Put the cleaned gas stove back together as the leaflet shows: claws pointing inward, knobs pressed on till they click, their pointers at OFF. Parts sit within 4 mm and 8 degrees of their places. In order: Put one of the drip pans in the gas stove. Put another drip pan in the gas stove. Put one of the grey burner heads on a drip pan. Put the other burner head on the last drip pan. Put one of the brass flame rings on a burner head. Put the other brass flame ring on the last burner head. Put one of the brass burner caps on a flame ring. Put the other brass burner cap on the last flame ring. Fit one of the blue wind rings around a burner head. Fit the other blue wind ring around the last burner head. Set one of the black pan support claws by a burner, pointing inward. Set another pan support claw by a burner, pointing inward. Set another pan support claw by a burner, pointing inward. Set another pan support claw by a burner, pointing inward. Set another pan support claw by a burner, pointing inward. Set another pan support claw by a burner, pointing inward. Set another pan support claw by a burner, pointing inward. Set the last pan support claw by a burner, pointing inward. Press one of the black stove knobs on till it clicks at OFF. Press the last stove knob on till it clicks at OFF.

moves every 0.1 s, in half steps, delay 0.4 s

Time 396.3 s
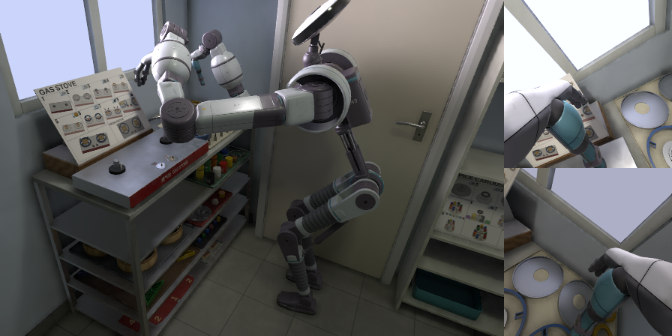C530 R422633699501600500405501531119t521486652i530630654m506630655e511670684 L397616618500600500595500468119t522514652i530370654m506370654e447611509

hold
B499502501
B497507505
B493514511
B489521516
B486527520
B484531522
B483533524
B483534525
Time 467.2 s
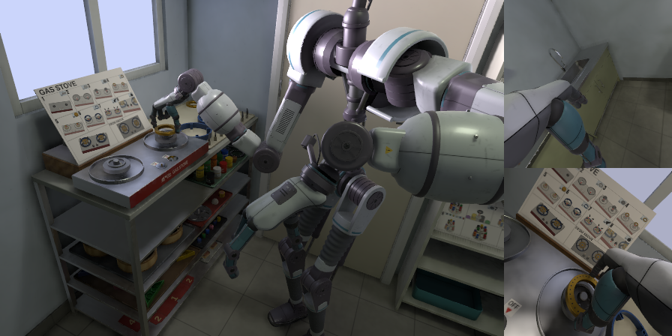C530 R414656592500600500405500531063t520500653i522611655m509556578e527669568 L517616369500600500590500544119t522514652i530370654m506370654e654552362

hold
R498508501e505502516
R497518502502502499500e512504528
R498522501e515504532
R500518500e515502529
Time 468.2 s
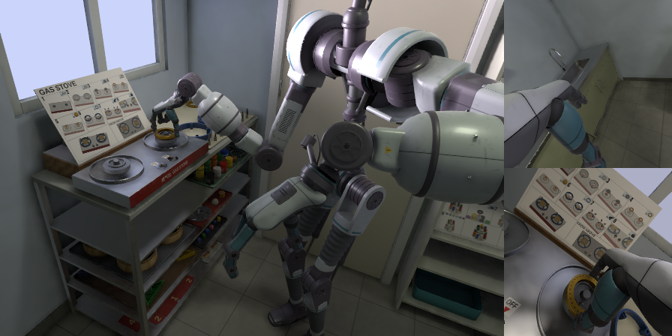C530 R413660592501600501405500532063t521500653i522611655m509556578e530669574 L516616369500600500590500544119t522514652i530370654m506370654e654552362

hold
R500502500t500520501i501481500
Rt500507501i500493501e501500514
R500500500t500499500i500501500e502498524
Re502498519
Rt500499500
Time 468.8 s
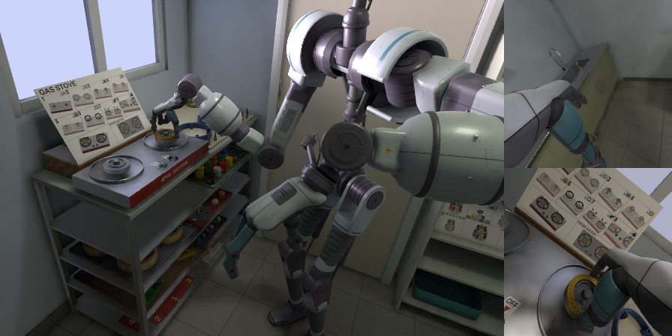C530 R413661592500600501405500532063t521500653i521611655m509556578e532669578 L517616369500600500590500544119t522514652i530370654m506370654e654552362

Ri501500500
Rt500498500i500502500
Rt500494500i500508500m500499504
Rt501495500i500508500m500498508
Rt500499500i500504500m500498509
R500498500t500502500m500500509
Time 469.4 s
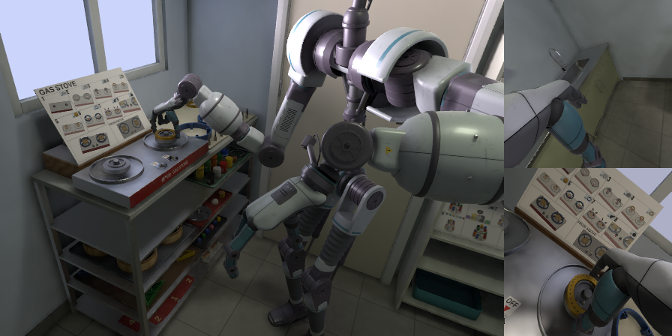C530 R413661592500600501405500532067t521498653i522614654m509556578e532669582 L517616369500600500590500544119t522514652i530370654m506370654e654552362

R500490500i500499500e496496514
R500482503t500501500m500500504e492494532
R500474513m500500502e487490548
R501472530499502498500e487490544
R502474560498508501500e487488536
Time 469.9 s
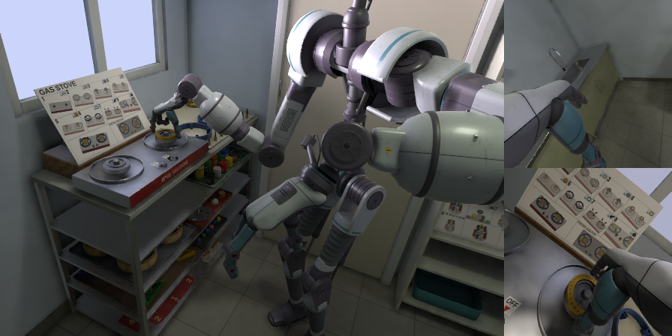C530 R413661592500600501405500532073t521494653i522621654m509554590e532669582 L517616369500600500590500544119t522514652i530370654m506370654e654552362

R502486586498514501500
R504502604500518500500
R502508611500520500500
R503512613500520500500
R502512611500520500500
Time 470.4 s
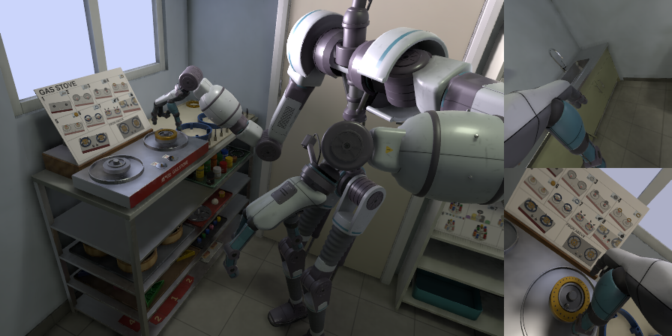C530 R413655601500600501407500536072t521495653i522621654m509554593e530667591 L517616369500600500590500544119t522514652i530370654m506370654e654552362

R502512611502520499500
R502510611503520500500
R503512610503520500500
R505512612501520502500
R502512611501518502500
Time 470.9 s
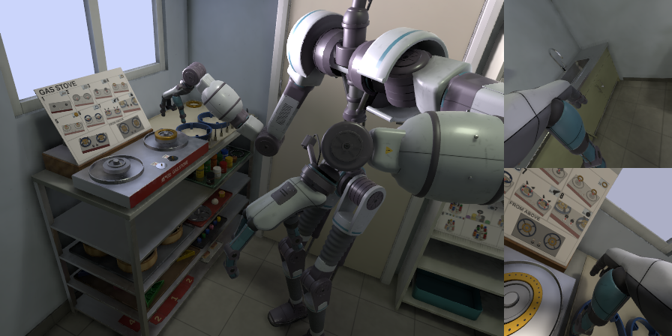C530 R414657631501600499414501552072t521495653i522621654m509554593e530665599 L517616369500600500590500544119t522514652i530370654m506370654e654552362

R502510611503518500500
R502510611503520500500
R502512611503520500500
R502512611501520502500
R503510613501520502500
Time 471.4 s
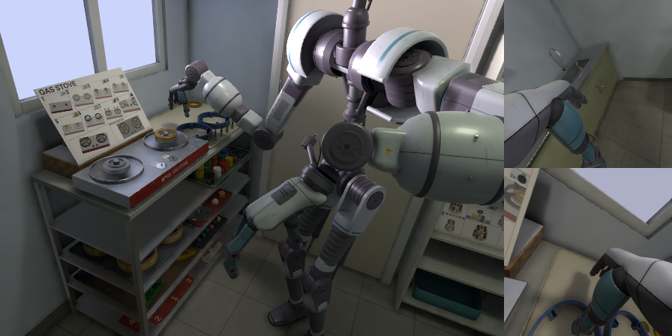C530 R415660660500600500425501566072t521495653i522621654m509554593e528662608 L517616369500600500590500544119t522514652i530370654m506370654e654552362

R502512611503520500500
R502512611503520500500
R502512611503520500500
R503512613503520500500
R502512611503520500500
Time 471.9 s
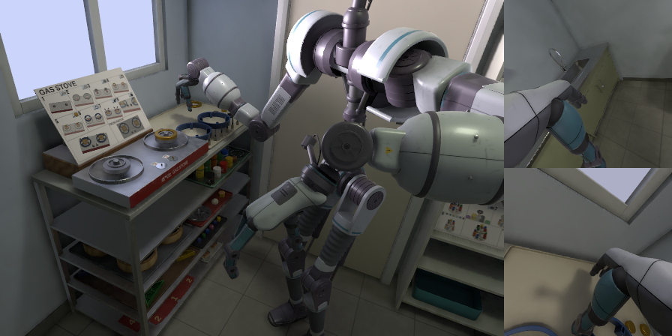C530 R415663690500600499438501578072t521495653i522621654m509554593e523656617 L517616369500600500590500544119t522514652i530370654m506370654e654552362

R502510611503520500500
R502510611503520500500
R502512611503518500500
R502514611503518500500
R501518607503518500500
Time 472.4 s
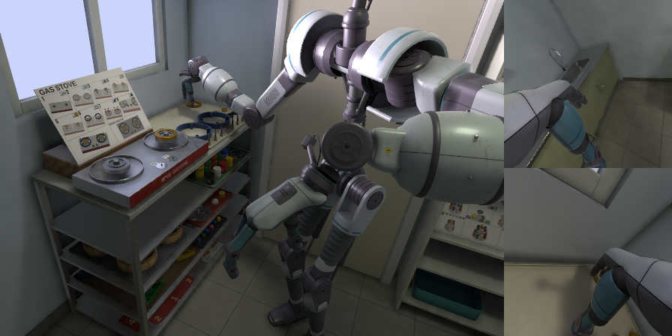C530 R416667720501600499453501588072t521495653i522621654m509554593e515646628 L517616369500600500590500544119t522514652i530370654m506370654e654552362

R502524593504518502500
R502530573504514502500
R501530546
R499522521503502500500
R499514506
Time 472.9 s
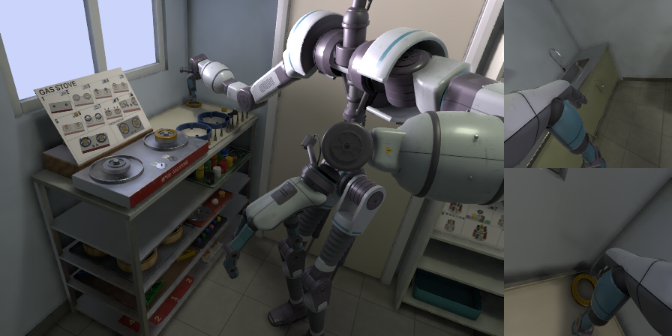C530 R417671749501600499469501595072t521495653i522621654m509554593e506630642 L517616369500600500590500544119t522514652i530370654m506370654e654552362

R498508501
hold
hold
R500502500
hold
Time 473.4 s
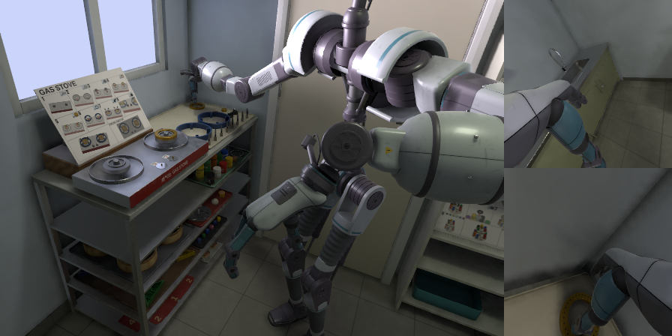C530 R417676757500600500473500596072t521495653i522621654m509554593e502622647 L517616369500600500590500544119t522514652i530370654m506370654e654552362

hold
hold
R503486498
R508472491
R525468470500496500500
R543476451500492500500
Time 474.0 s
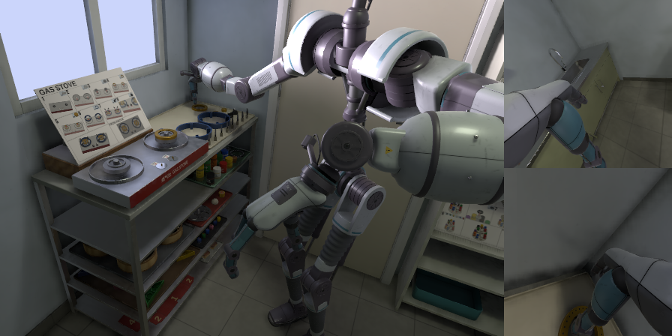C530 R417677757500600500473500596072t521495653i522621654m509554593e503622647 L517616369500600500590500544119t522514652i530370654m506370654e654552362

R551500442500492500500
R546518448499492498500e555560469
R528528468
R511526488
R502518499
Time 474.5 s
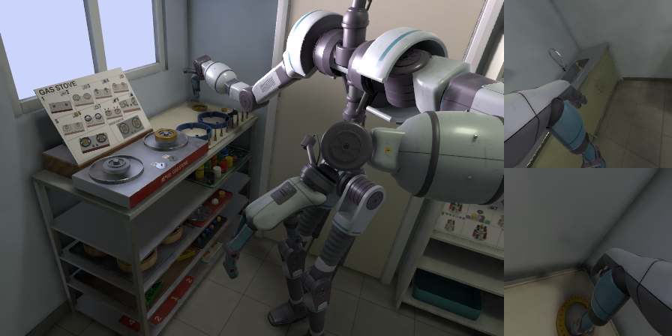C530 R423671750500600501470499595072t521495653i522621654m509554593e509631643 L517616369500600500590500544119t522514652i530370654m506370654e654552362

R502512499
hold
hold
R500500500
hold
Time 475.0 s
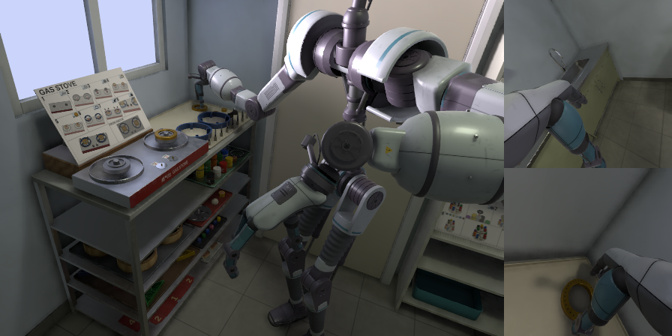C530 R428676744500600501467500595072t521495653i522621654m509554593e517640638 L516616369500600500590500544119t522514652i530370654m506370654e654552362

hold
hold
hold
R499506498
R497512500500498500500
R497520500
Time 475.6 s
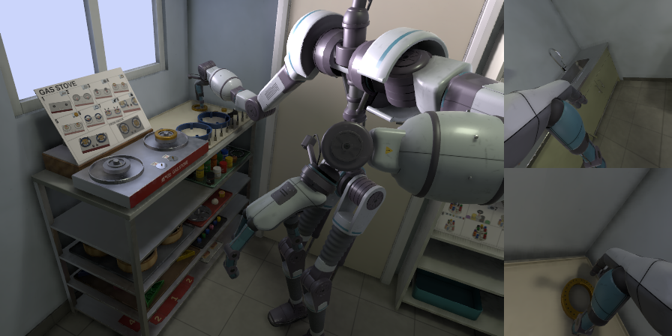C530 R428677744500600500467500595072t521495653i522621654m509554593e517640638 L517616369500600500590500544119t522514652i530370654m506370654e654552362

R496522501501498502500
R497522500
R500520500t500502500i500497500
R500518500t500506500i500494500
R500514500i500494500
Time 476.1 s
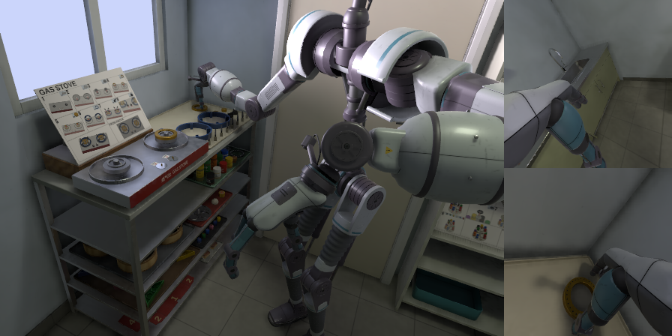C530 R428680744501600500466500594072t521495653i522621654m509554593e517640638 L517616369500600500590500544119t522514652i530370654m506370654e654552362

R500508500t500505500i500494500
Rt500501500i500499500
Rt500510501i500491501m500500499
Rt500520501i501482501m500499496
R500502500500500500500t501527500i502475500
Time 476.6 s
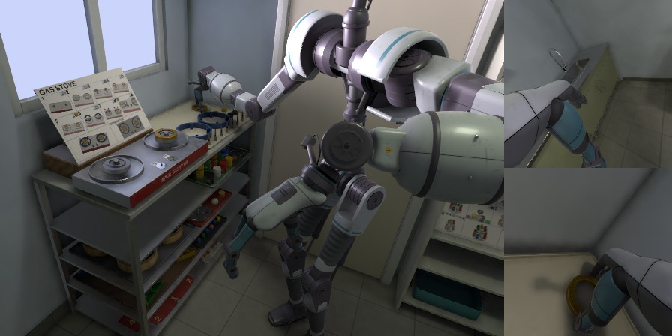C530 R428684744500600501466499594065t522499653i522615654m509554593e517641637 L517616369500600500590500544119t522514652i530370654m506370654e654552362

Rm500500496
Rt501527500i502475500m500500496
Rm500500496
Rm500500496
hold
Rm500500496
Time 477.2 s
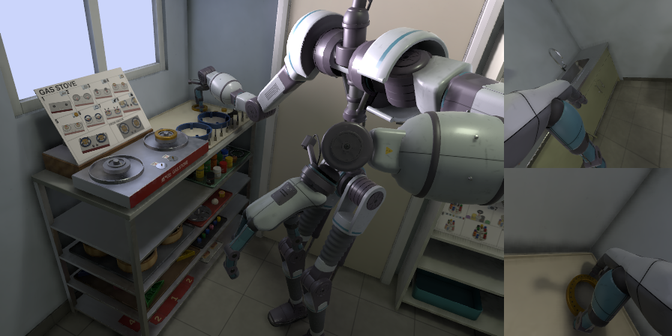C530 R428684744500600500466500594061t522501653i522612655m509554588e517641637 L517616369500600500590500544119t522514652i530370654m506370654e654552362

R500500500
R500496500
R499482498m500501498
R497464490
R494446467
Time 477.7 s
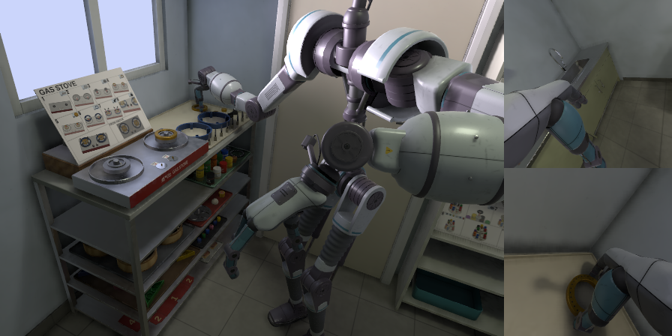C530 R428684744500600500466500594061t521501653i522612655m509554582e517641637 L517616369500600500590500544119t522514652i530370654m506370654e654552362

R490440439
R485444417
R481454403
R480466395499498498500
R481474393
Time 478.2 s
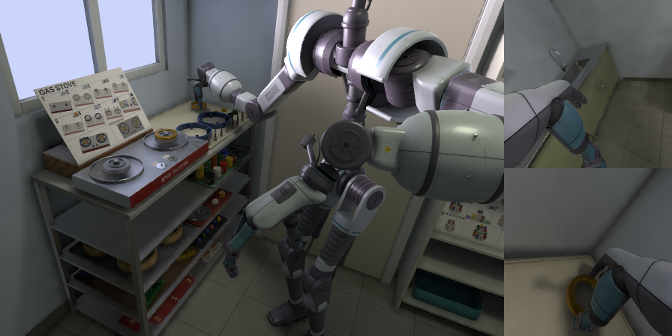C530 R427677739500600501466499594062t521502653i522612655m509555579e517642636 L517616370500600500590500544119t522514652i530370654m506370654e654552362

R482480391
R483482388
R483484388
R483484388
R483482388499498498500e501520453
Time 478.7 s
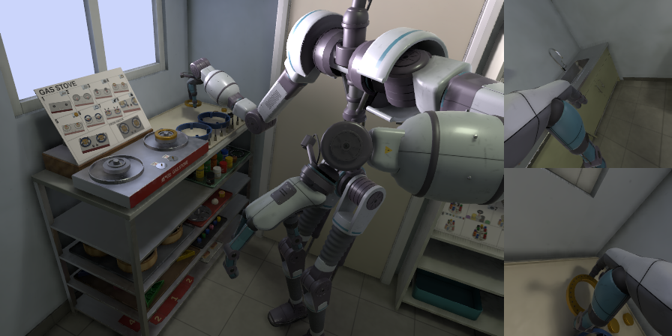C530 R422667713500600501465499594062t521502653i522612655m509555579e518650624 L516616369500600500590500544119t522514652i530370654m506370654e654552362

R484482390
R484484390
R484484390
R483484388499498498500
R483484388
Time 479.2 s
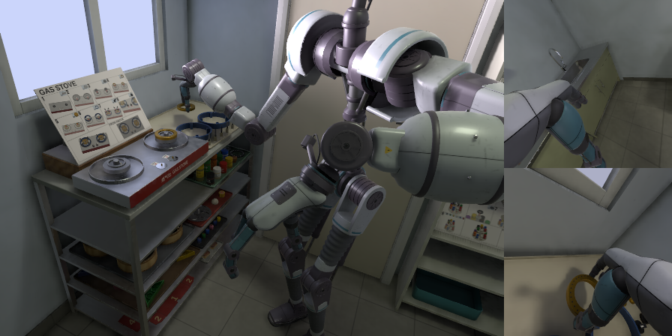C530 R417663684500600502464498593062t521502653i522612655m509555579e518657610 L516616369500600500590500544119t522514652i530370654m506370654e654552362

R484484390
R484484390e490508452
R484484390e489506455
R482484391499498498500
R481482390
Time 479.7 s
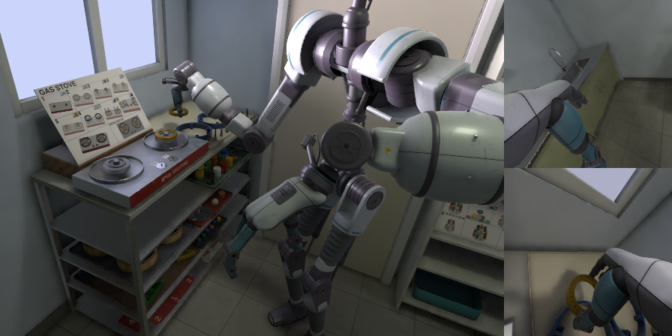C530 R413659655500600501464499593062t521502653i522612655m509555579e517661596 L516616369500600500590500544119t522514652i530370654m506370654e654552362

R481484390
R481484390
R482482391498498501500
R482482391t502527500m500501499e483496450
R482484391e481492451
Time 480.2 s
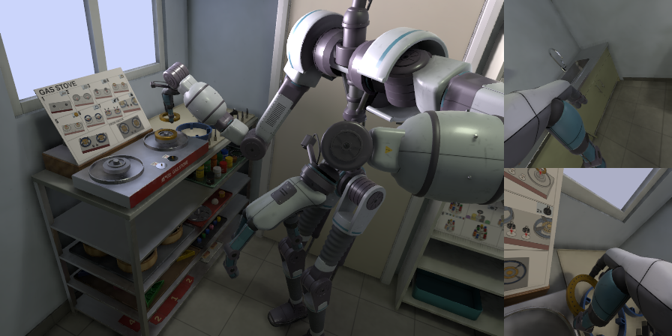C530 R409655626500600501463499593062t521502653i522612655m509555579e514663583 L517616369500600500590500544119t522514652i530370654m506370654e654552362

R481484393e478490446
R478484392499498498500e475488443
R478484392e475486443
R477482391e477484442
R477482391
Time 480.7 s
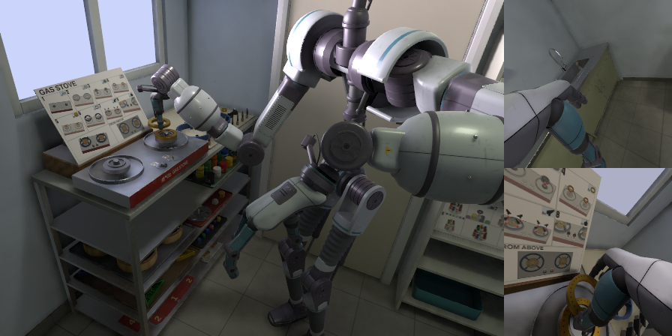C530 R404651597499600501462499593062t521502653i522612655m509556578e509662569 L517616369500600500590500544119t522514652i530370654m506370654e654552362

R476484393
R474484393500498500500
R472486392
R471490393
R469496394497498500500
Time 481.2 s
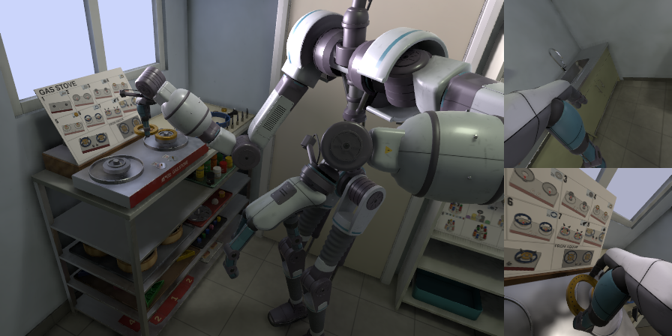C530 R398647568500600501462499592062t522502653i522613655m509556578e503658553 L517616369500600500590500544119t522514652i530370654m506370654e654552362

R466504397e476472463
R466516399e476476476
R469530420e483484488
R477544442498498501500
R485540468
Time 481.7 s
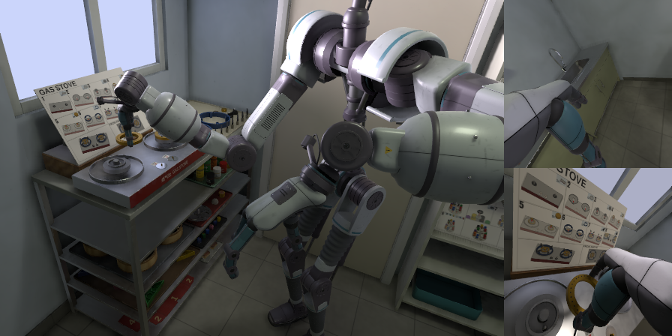C530 R390645540500600501460500592062t522502653i522613655m509556578e497651536 L517616369500600500590500544119t522514652i530370654m506370654e654552362

R494530487e503506510
R499516498e499506518
R500508503
R500502500
hold
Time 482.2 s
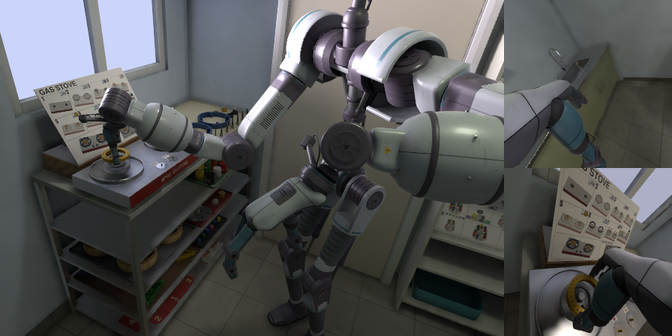C530 R384654523500600501460499591062t522502653i522613655m509556578e494647532 L516616369500600500590500544119t522514652i530370654m506370654e654552362

hold
hold
hold
hold
hold
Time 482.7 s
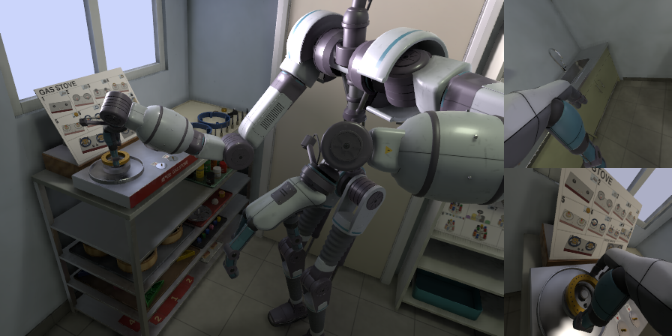C530 R384656523500600500460500591062t522502653i522613655m509556578e494648534 L517616369500600500590500544119t522514652i530370654m506370654e654552362

R500506503502502499500
R498512504503502498500
R498516504
R498516501
R500516500
R500510500
R500504500
